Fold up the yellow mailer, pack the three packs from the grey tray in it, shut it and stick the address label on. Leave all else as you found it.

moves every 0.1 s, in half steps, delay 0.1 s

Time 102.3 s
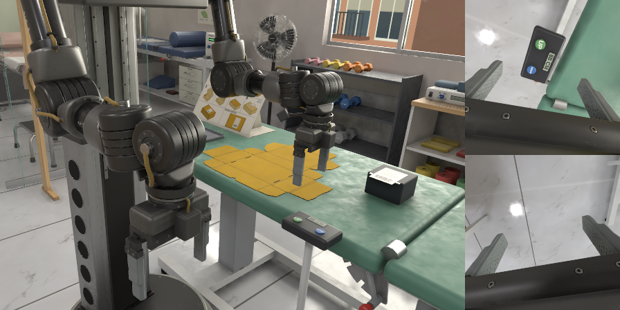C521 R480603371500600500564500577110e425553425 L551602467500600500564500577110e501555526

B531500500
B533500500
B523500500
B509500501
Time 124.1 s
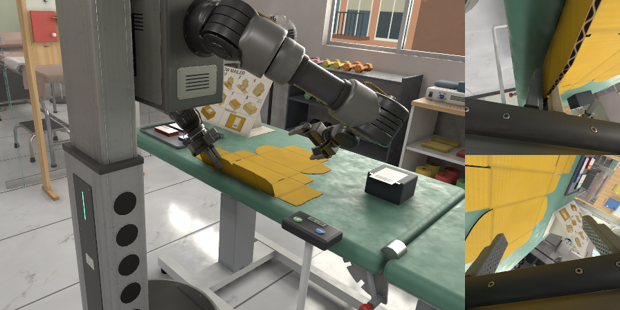C521 R565617568451545574433426501110e583562460 L496640566562576480568460562003e403585625

R552492493510540542500
R553496491510540542500 L500502500497500500500
R552504493510540542500 L500498500494500495500
R549516493510540542500 L499492502489500491500
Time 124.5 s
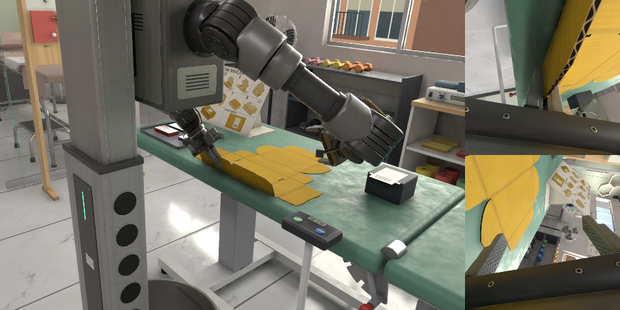C521 R576616566463527589460409511110e578570451 L496640566562575480568461562003e403585625

R532532495508536538500 L497486503486500489500
R518546497507530529500 L496486505486500489500
R504554501505518517500 L497490503
R501552506502508507500
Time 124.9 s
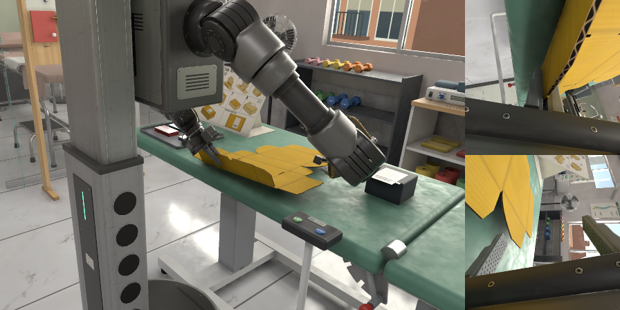C521 R582623565479515597485402512110e569580447 L495637567567570474565461565003e398584626

R495534529 L502500501497498497500
R489514552
R486500568 L500500500497500497500
R486500568e502504558
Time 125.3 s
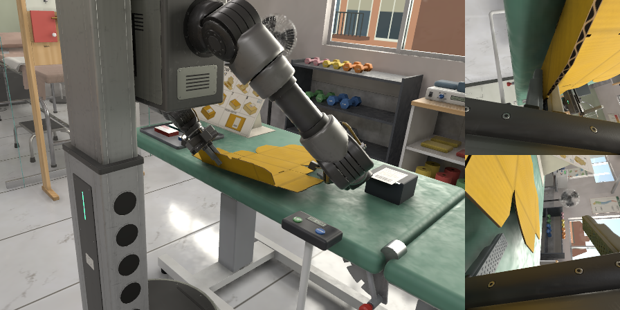C521 R580629572481514597487402511110e565585454 L495637567568569474565461566003e396584626

R487500567
R487500567 L501502498498500499500
R486500568 L503508497503500503500e513500503
R488500562 L503512497507500508500e526502503
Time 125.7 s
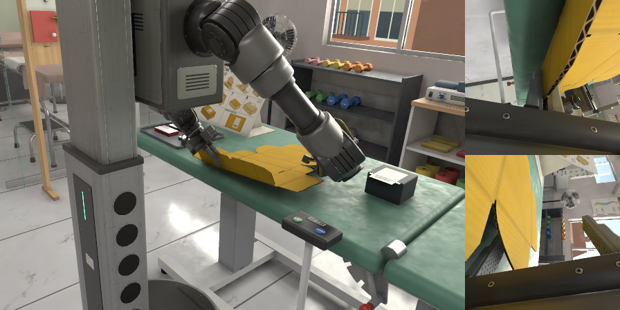C521 R578629586481514597487402511110e565586466 L495637567568569475565461565003e396584626

R491500539 L504516495510500510500e531506499
R497500516 L504514495510502510517
L501510496508502506500
hold
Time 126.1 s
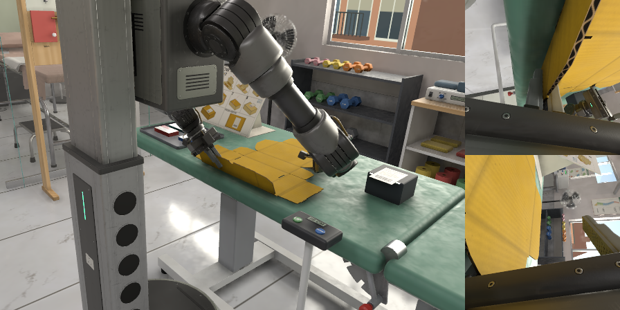C521 R576629593481514597487402512110e564587474 L496640567563575480567461563003e402585626

hold
hold
hold
L501500498499500502523
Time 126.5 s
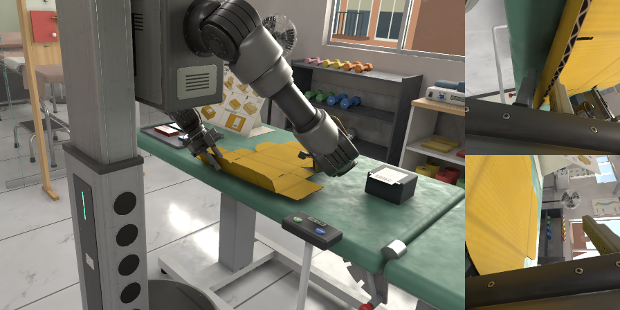C521 R576629593481514597487402512110e564587474 L496640566562576480567461563020e403585626

L504502501497500513500
L508506506496498525531
L513508513495498532500
L513510513494496533531
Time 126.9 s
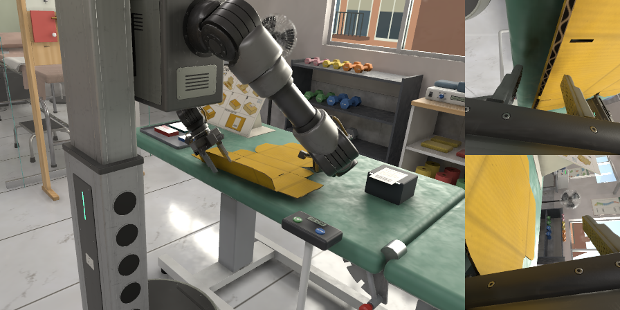C521 R576629593481514597487402512110e564587474 L497641567554581479571469564064e410583628

L510508513494496536500
L508508512494498536531
L510508513495498535500
L510508510496498533500
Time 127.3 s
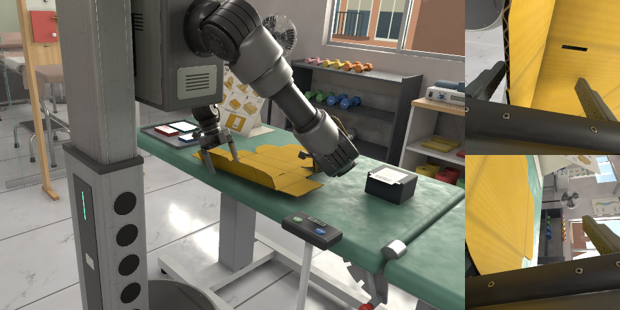C521 R576629593481514597487402512110e564587474 L499643570534591476574490566109e429576631

L507510508498498522500
L503512505500498510500
L500514503
L499514502
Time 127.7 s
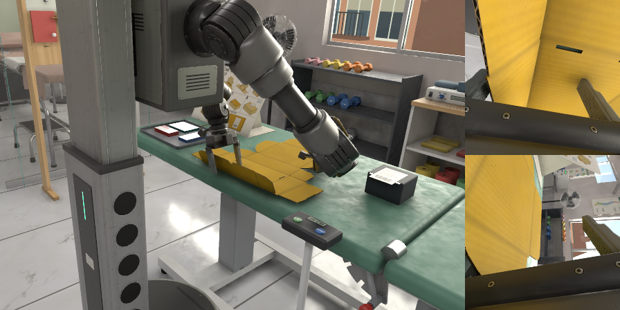C521 R576629593481514597487402511110e564587474 L500645571523594475574500567109e439573630

L499514502
hold
hold
R493480497514488488500
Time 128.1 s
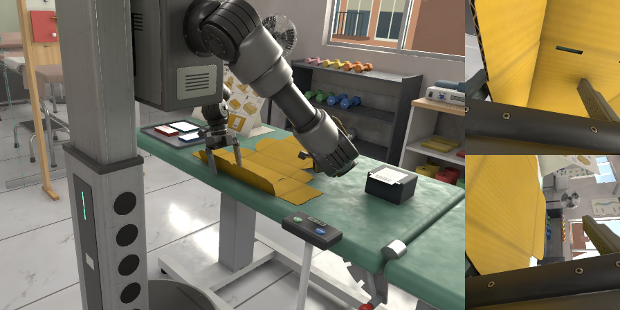C521 R576629593481514597487402511110e564587474 L500645571524594476574498567109e439573630

R485460490528476479500 L499512502
R481450482534472471500
R479450475534472471500
R475456470532472470500
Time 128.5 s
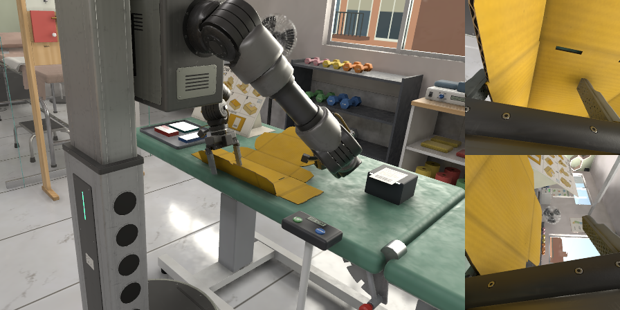C521 R573621590467500595472405490110e566585475 L500645571525594476574498567109e439573630

R474458469531472468500
R472462467528470469500
R472464465525468466500
R468468466519468461500
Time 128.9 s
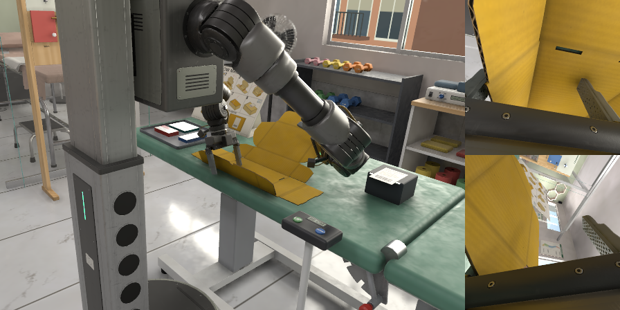C521 R567613583448490585457417464110e570580475 L500645571525594476574498567109e439573630

R465472467514470457490
R467478468509474453500
R468486469506476454475
R471490472505478453500
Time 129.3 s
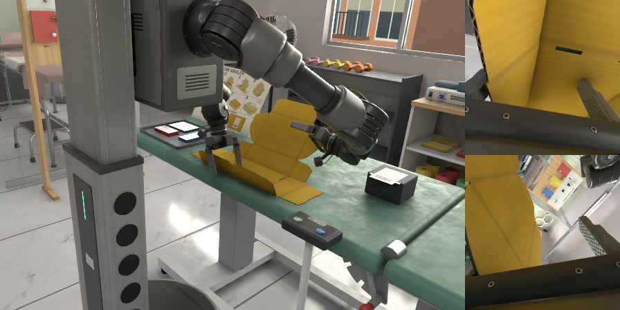C521 R560608577431502573443437447094e578569473 L500645571525594476574498567109e439573630

R472494475503480451481
R473498476502482450500e534424489
R476500476505486450477e532428490
R478500477511490458500
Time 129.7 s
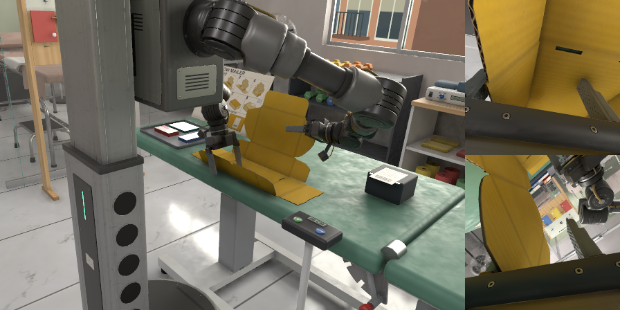C521 R555607571427525564432461438061e586555471 L500645571525594476574498567109e439573630

R479502478519496464474
R481502482521498471500
R483502486523500475481
R491502495519500479500
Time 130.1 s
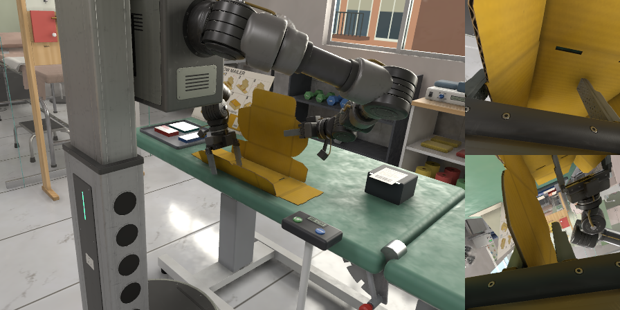C521 R550607567433534565428487432021e589548466 L500645571524594476574498567109e439573630

R499502502515500484484
R503502505
hold
hold
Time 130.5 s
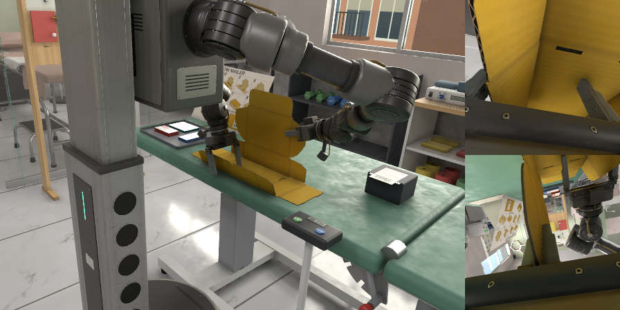C521 R550607567436534569427501432003e589548463 L500645571524594476574498567109e439573630

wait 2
R504504508499498502500
R510506513 L497508503496500502500
L487492516489500494500
L476474532483500483496
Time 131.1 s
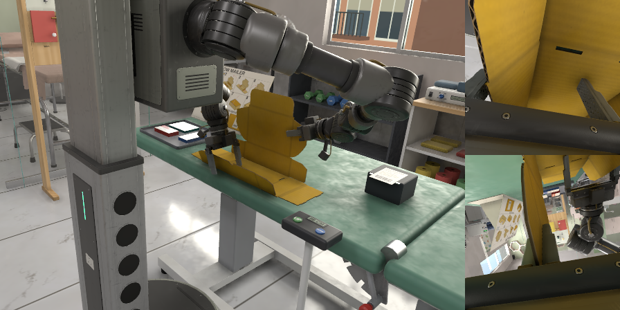C521 R552607568435534568427500431003e589548464 L500645571525594475574498567110e439573630

L468464543478500477500
L462466547477500474493
L460476550480500474500
L457486553480500474497e371478514
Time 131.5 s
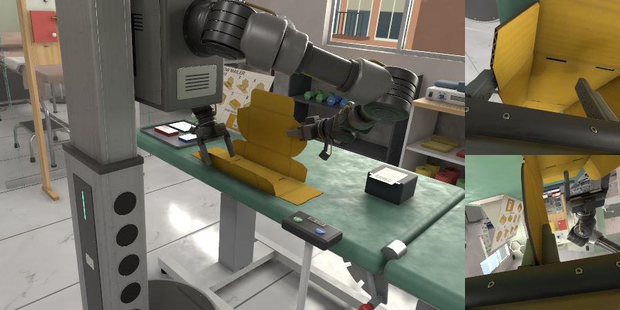C521 R552607569435534568427500431003e589549465 L493639580539584463574496568103e417571637

L457492553479500472500e381476507
L463494555480500474480
L493494551488500483500
L528492545496500492484
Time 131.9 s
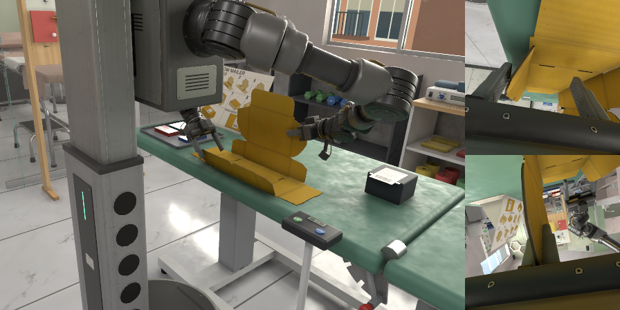C521 R551607569436534568427500431003e589549465 L485637591552571452573492568080e394567638

L559492522
L569492497
L572494468
L566498450
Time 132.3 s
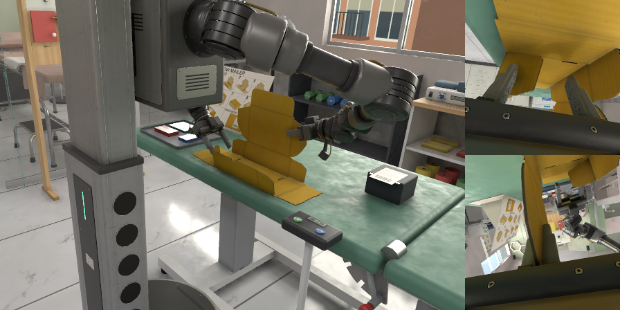C521 R551607569435534568427500431003e589549465 L496635594554569452573491568070e400567639

L550506435
L526510439500498500505
L495504493
L468496559500500500520
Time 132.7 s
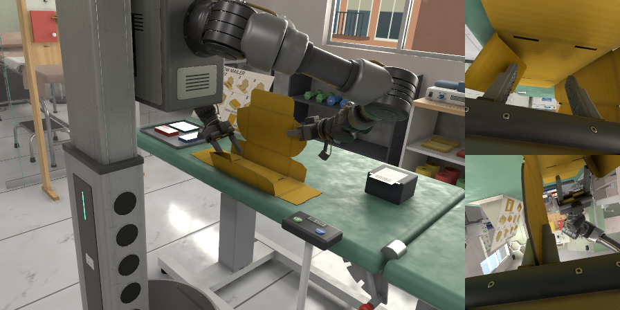C521 R551607569435534568428500431003e589549465 L505636582554569452572491568074e410573636

L446496595e442454528
L436500595500500500521e436456523
L436504589e438460517
L447506585e453466514
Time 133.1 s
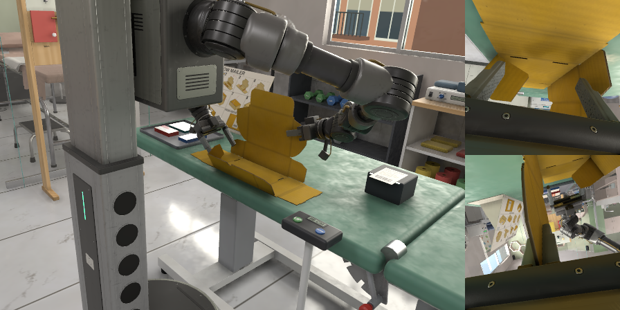C521 R551607569435534568428500431003e589549465 L494636600554569452572491568110e400567640

L493506576
L540504558
L564502510
L556502463500500500475
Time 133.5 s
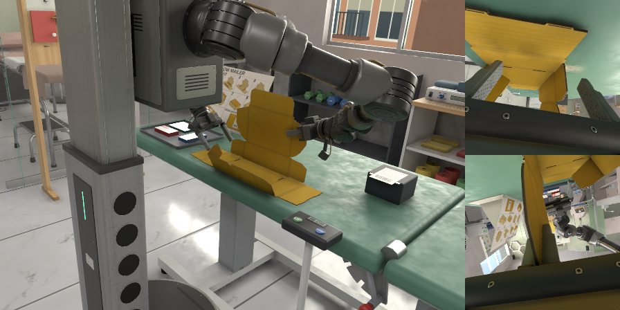C521 R551607569435534568427500431003e589549465 L495637614554569452572491568110e399563642

R500504500 L513500426
L479496414500498500461
R498504499 L493496420
L532498428
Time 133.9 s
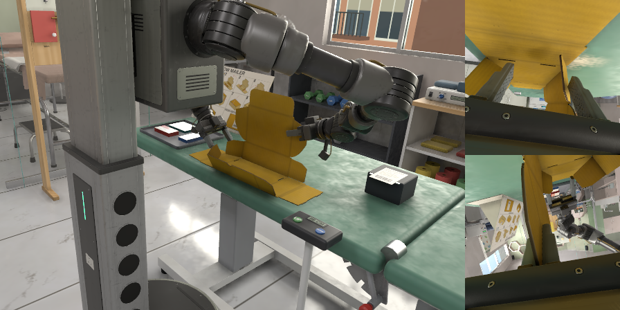C521 R551607569434534567428500430003e589549465 L496636599554569452572491569073e401567640

R504504501 L557500436500502500508
L557500438500502500530
L548500446
L540500453500502500535e548514488
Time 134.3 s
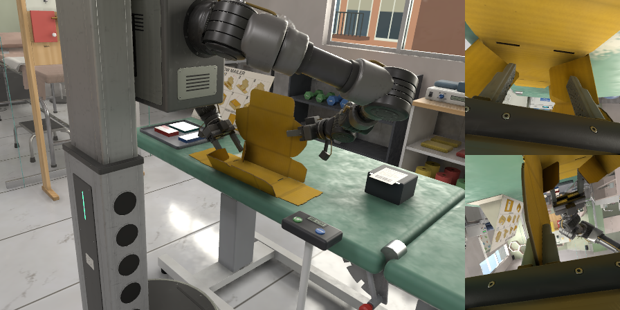C521 R552607569435534568428499431003e589549465 L507636587554569452572491569083e410572637

L527500470e533506494
L512498489500500500486e513500497
L478500524e475490508
L449500557500500500490e444476519
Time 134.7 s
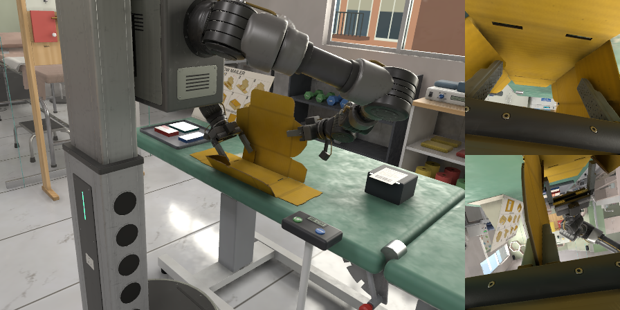C521 R552607569435534568428500431003e589549465 L511636582554569452572491568104e416574635

L431498573500498500488e426468522
L429494572497496500487e422466520
L427494565496492502500e419466514
L421496560496486502477
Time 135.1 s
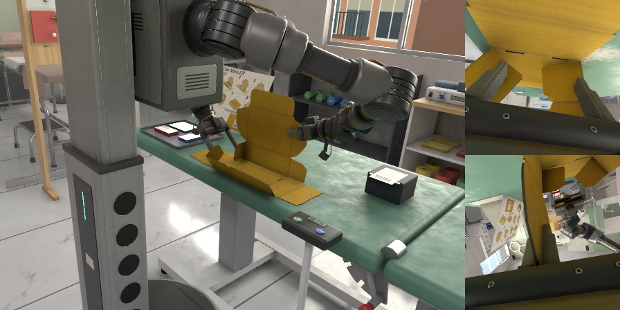C521 R552607569435534568428500431003e589549465 L497636596554569453571492570090e403568639

L414500543495484503500
L408506531496484505495
L404508523496484505500
L404510520495484503495
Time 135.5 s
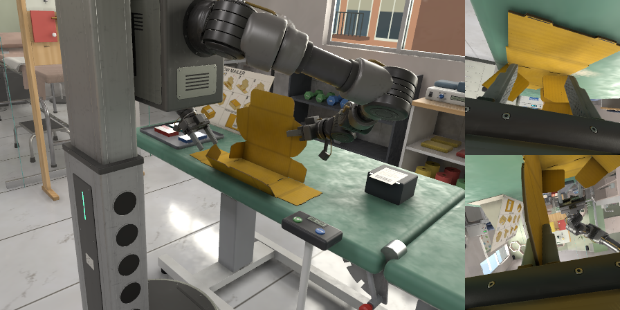C521 R552607569435534568428500431003e589549465 L479636604558570457563496578070e385562639

L404510520495484503500
L411508518496486502500
L442506512497490500500
L479502504499496502500
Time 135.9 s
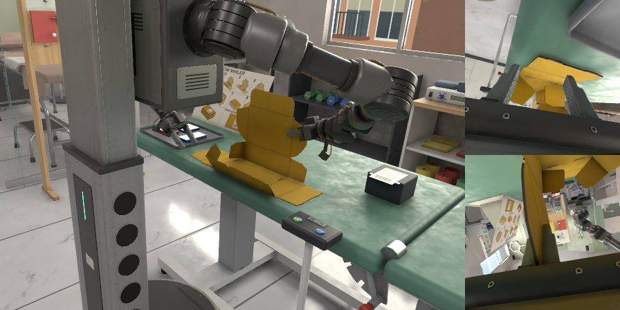C521 R552607569435534568428500431003e589549465 L461637608561569461554499584065e368554636

L500500500
hold
hold
hold
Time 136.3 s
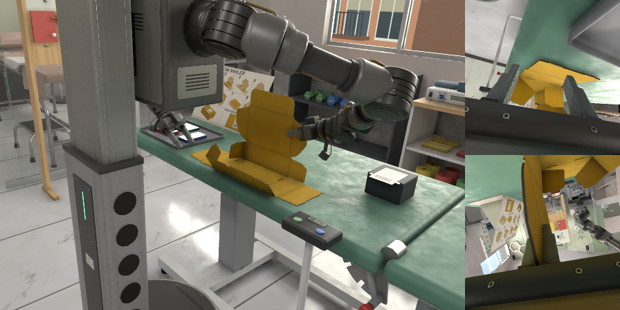C521 R552607569435534568428499431003e589548465 L460638608561570462554500584065e366553635

hold
L500502497
hold
L498500499
hold
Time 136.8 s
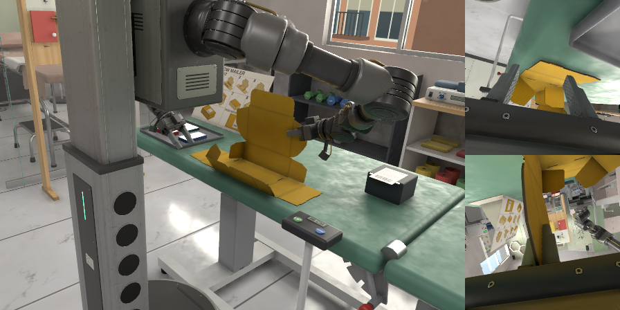C521 R552607569435534568428500431003e589549465 L460638608560570462554500584065e366553635

hold
hold
R509498492506500505500 L497512497
R517492483514500511500 L495524493
R523486478516500515500 L492530491500498500500
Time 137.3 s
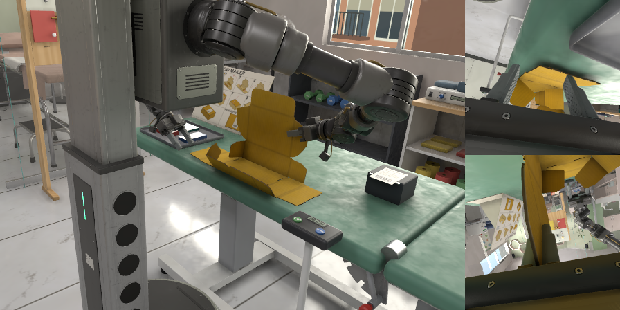C521 R552607568434531569428500431003e589549464 L459639608560570461554500584065e366553635

R522486476516502515500 L493526492
R514492486511502509500 L494518495
L501508496
R503502500 L517502483
